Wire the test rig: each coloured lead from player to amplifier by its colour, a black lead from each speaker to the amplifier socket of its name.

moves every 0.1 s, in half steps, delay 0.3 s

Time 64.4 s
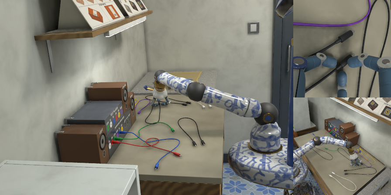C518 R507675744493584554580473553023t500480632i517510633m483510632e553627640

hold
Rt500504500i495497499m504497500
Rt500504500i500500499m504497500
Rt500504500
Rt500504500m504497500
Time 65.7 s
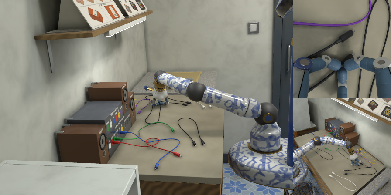C518 R507675744493584554580473553006t500489632i510506630m491506632e553628640

R500496500i499500501
R500486500m505496496
R499474502t500504497i498499500m505495495
R499466502t500505497i495497497m507495495
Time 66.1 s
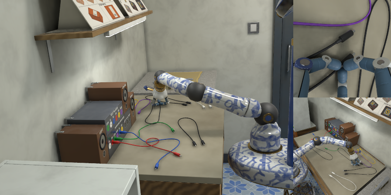C518 R507675744493584554580473553006t500489632i510506630m491506632e553628640

R502464501t500506497i494497497
R500462500m508495494
R500460500i497498498m508494494
R500462500t500506496i497498498
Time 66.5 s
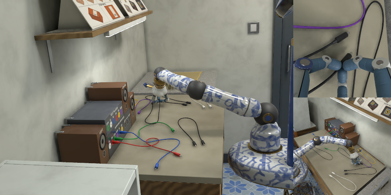C518 R507669744493584554580472553004t500490632i508505629m491506632e554626641

R502472501
hold
hold
hold
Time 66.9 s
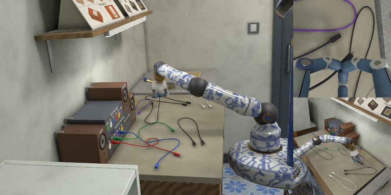C518 R507661744493584554580472553002t500491632i506504628m492506632e555623643

R499490485
R495478465500496500500e498490468
R492476430500488500500e499476428
R491480402501480503500e506462394
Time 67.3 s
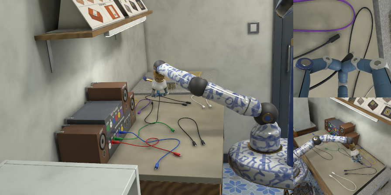C518 R508660744493584554580472553001t500491632i506504628m492506632e556622643

R489486380501474503500t500507496i496498498m509493493e519456380
R490494372501470503500t500508495i495497497m510492492e532456380
R487496374501468503500i494496496m511492491
R489496370501464503500t500509494i493496495m512491490
